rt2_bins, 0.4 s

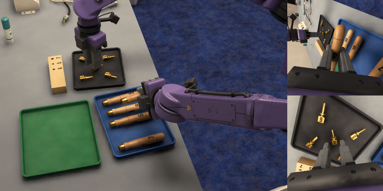R 566 -522 42, 0 0 -100, -37 93 0, 26. L 515 -241 114, 0 -83 -56, 0 56 -83, 21. Camera 901 636 976, -30 -68 -67, -91 41 -1

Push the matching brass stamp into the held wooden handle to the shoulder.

0 127 128 118 128 128 128 185 128 128 128 128 128 128 255
